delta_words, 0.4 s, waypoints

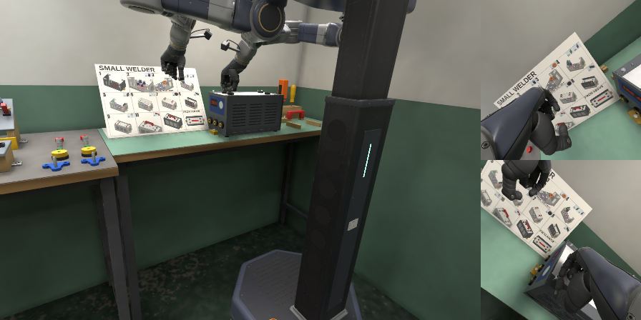R -41 104 1091, 0 100 0, -62 0 79, 0, tips 18 36 106, 19 54 108, 6 44 64, -10 42 58, -22 41 52. L -241 67 1060, 0 100 0, 56 0 -83, 16, tips 17 -25 106, 17 -69 107, 7 -43 74, -10 -41 66, -21 -39 60. Base. Camera 1104, 2 34 94, 100 -5 0

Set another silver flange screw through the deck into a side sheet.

R right 1 down 2 open 1t500504498i500496497m500500501r500500500l500500500 L open 1t500500500i500500500m500500500r500500499l500500500
